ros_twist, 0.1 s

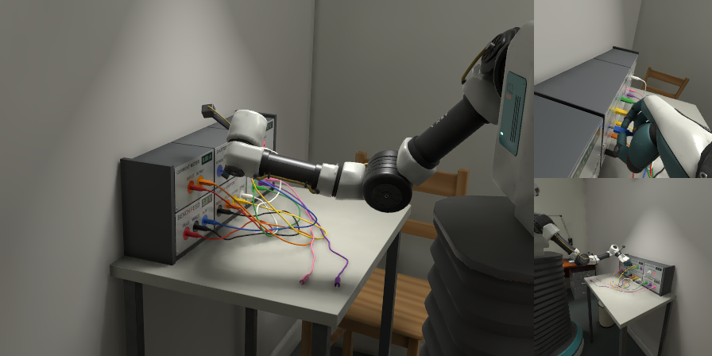R 525 -561 144, 39 -30 -87, -38 -92 14, 1, tips 18 35 106, 19 56 108, 7 45 63, -10 43 56, -22 42 51. Base. Camera 393 963 621, 3 -95 -30, -100 -4 2

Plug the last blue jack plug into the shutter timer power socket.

twist: {linear: {x: 0.019, y: -0.002, z: -0.004}, angular: {x: 0.00, y: 0.00, z: 0.00}}
gripper: {position: 0.000}
thumb: {thumb_x: 0.005, thumb_y: 0.021, thumb_z: -0.010}
index: {index_x: 0.005, index_y: -0.020, index_z: -0.015}
middle: {middle_x: 0.000, middle_y: 0.000, middle_z: 0.000}
ring: {ring_x: 0.000, ring_y: 0.000, ring_z: 0.000}
little: {little_x: 0.000, little_y: 0.000, little_z: 0.000}
cmd_vel: {linear: {x: 0.000, y: 0.000}, angular: {z: 0.00}}
